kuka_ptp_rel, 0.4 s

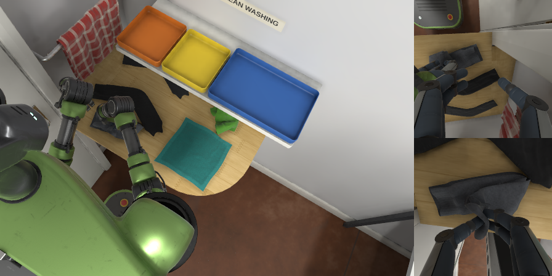R joints -52 18 81 32 -74 125, 372 239 76, 0 0 -100, 25 -97 0, 0, tips 0 -6 141, 12 7 144, -12 8 144. L joints 9 -15 140 -43 -98 -121, 358 353 211, 13 11 -98, 13 98 13, 53, tips 0 36 146, 12 -35 147, -12 -35 147. Torso joints 687. Base. Camera 67 -257 1284, 36 9 -93, 50 -86 11

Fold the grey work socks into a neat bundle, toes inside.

R: PTP_REL {A1 0.44, A2 2.42, A3 -5.57, A4 0.93, A5 1.79, A6 -2.71}
L: GRIP(53.6)
